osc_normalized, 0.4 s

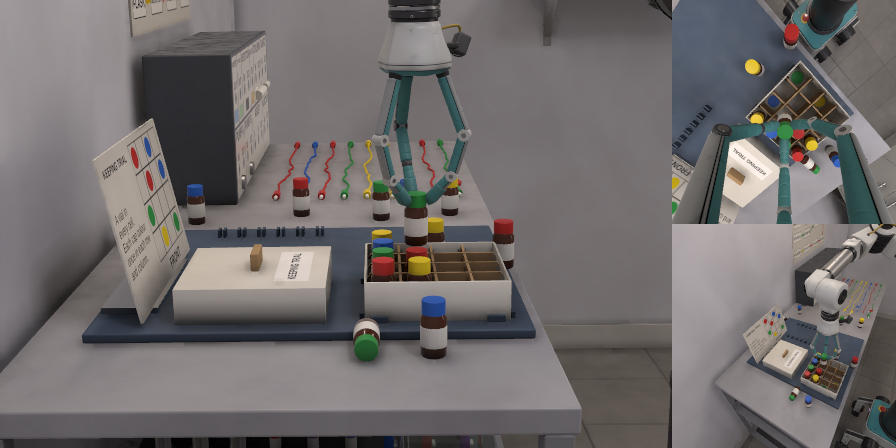R 435 170 134, 0 0 -100, -32 95 0, 19, tips 0 -14 199, 14 9 199, -14 9 199. Base. Camera 411 1347 403, 10 -96 -25, -100 -9 -2

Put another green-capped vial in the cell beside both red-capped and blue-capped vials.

[0.000, 0.001, -0.017, 0.000, 0.000, 0.000, 0.95, 0.000, 0.000, 0.000, 0.000, 0.000, 0.000, 0.000, 0.000, 0.000, 0.000, 0.000, 0.000]
